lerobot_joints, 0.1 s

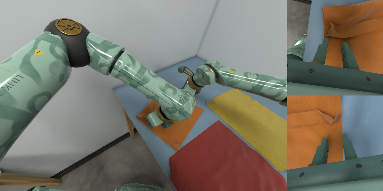R joints 93 41 -94 96 -123 69 -26, 587 -150 856, 29 26 -92, 88 -44 16, 30. L joints 114 -6 -116 102 118 -96 -7, 409 -14 858, 22 28 -93, 62 -78 -9, 30. Torso joints 256. Base. Head 6 49. Camera 179 8 1288, 66 6 -75, 10 -100 0
{"right_j1.pos": 93.0, "right_j2.pos": 40.8, "right_j3.pos": -94.2, "right_j4.pos": 96.0, "right_j5.pos": -122.9, "right_j6.pos": 69.0, "right_j7.pos": -26.1, "right_grip.pos": 27, "left_j1.pos": 113.9, "left_j2.pos": -6.4, "left_j3.pos": -116.1, "left_j4.pos": 102.0, "left_j5.pos": 118.1, "left_j6.pos": -96.2, "left_j7.pos": -7.1, "left_grip.pos": 27, "t1.pos": 256.2, "forward.pos": 0.0, "left.pos": 0.0, "turn_left.pos": 0.0, "pan.pos": 5.6, "tilt.pos": 48.7}

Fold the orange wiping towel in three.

{"right_j1.pos": 94.9, "right_j2.pos": 41.0, "right_j3.pos": -95.0, "right_j4.pos": 96.4, "right_j5.pos": -122.1, "right_j6.pos": 72.0, "right_j7.pos": -27.4, "right_grip.pos": 27, "left_j1.pos": 114.4, "left_j2.pos": -5.4, "left_j3.pos": -114.3, "left_j4.pos": 102.7, "left_j5.pos": 119.3, "left_j6.pos": -95.7, "left_j7.pos": -7.9, "left_grip.pos": 27, "t1.pos": 256.2, "forward.pos": 0.2, "left.pos": 0.0, "turn_left.pos": 0.0, "pan.pos": 5.6, "tilt.pos": 48.6}
